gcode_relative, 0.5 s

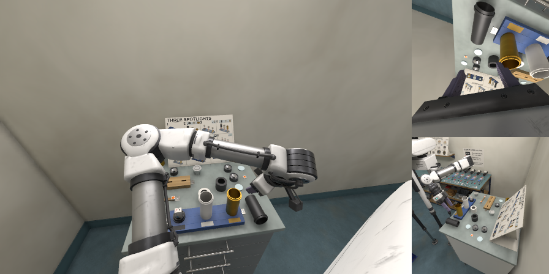R 460 -376 1080, 49 -17 -86, -11 96 -25, 71. Base. Camera 248 -44 1486, 75 -42 -51, -49 -87 0

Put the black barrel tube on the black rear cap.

G91 G1 X-43.7 Y-6.4 Z-62.7 A13.5 B-14.4 C-22.1 S70.7
